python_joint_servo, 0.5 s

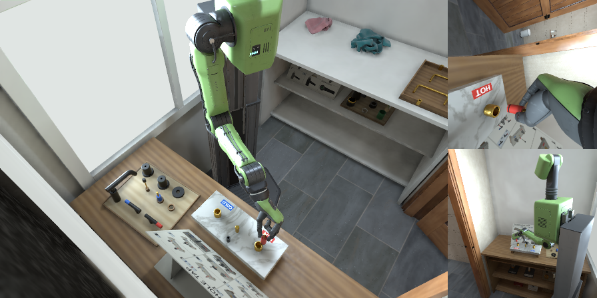R joints 7 -1 93 -50 -61, 575 -187 180, 43 -52 -74, 71 70 -8, 6, tips 15 32 124, 15 61 125, 7 45 63, -10 43 56. Torso joints 932. Camera 888 -437 1160, -58 22 -79, 39 92 -3
arm.servo_j([0.123, -0.011, 1.625, -0.867, -1.065])
arm.gripper.move(0.006)
arm.move_thumb(0.015, 0.032, 0.124)
arm.move_index(0.015, 0.061, 0.125)
arm.move_middle(0.007, 0.045, 0.063)
arm.move_ring(-0.010, 0.043, 0.056)
torso.move(0.932)

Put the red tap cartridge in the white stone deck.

arm.servo_j([0.123, -0.013, 1.625, -0.867, -1.067])
arm.gripper.move(0.000)
arm.move_thumb(0.016, 0.040, 0.122)
arm.move_index(0.016, 0.053, 0.122)
arm.move_ring(-0.010, 0.042, 0.056)
